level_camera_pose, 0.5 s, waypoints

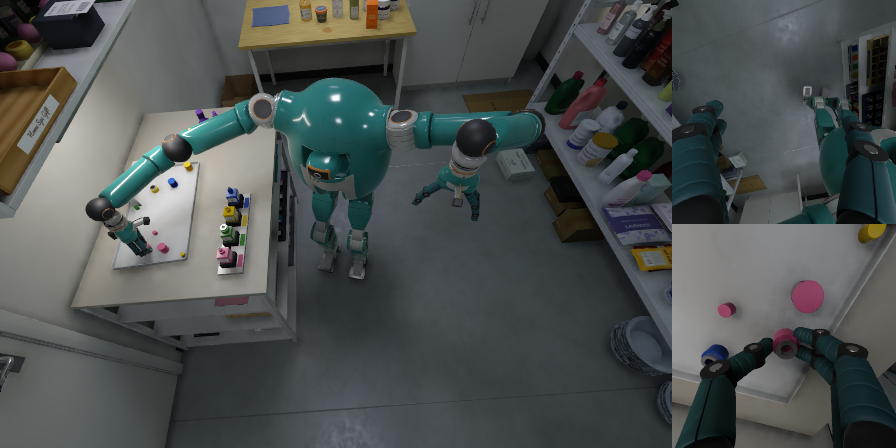R -746 979 524, 0 100 -1, 52 -1 -85, 20, tips 0 -18 145, 12 19 146, -12 19 146. L 248 680 458, 0 100 0, -96 0 28, 126, tips 0 75 145, 12 -74 147, -12 -74 147. Base. Camera 1874, -4 85 52, 100 5 0
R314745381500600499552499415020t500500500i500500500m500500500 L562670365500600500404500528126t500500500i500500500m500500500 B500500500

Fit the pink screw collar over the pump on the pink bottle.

R331735356500600499599500483005t500520491i500483494m500483494 L562670364
